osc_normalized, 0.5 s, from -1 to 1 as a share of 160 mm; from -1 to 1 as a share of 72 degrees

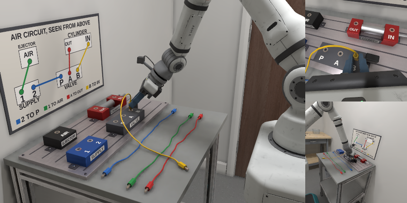R 628 -117 74, 62 24 -74, 35 -94 0, 14. Base. Camera 110 783 495, 41 -84 -37, -90 -43 -1

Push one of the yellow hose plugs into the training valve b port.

[0.006, 0.002, -0.059, 0.000, 0.000, 0.000, 0.99, 0.000, 0.000, 0.000]
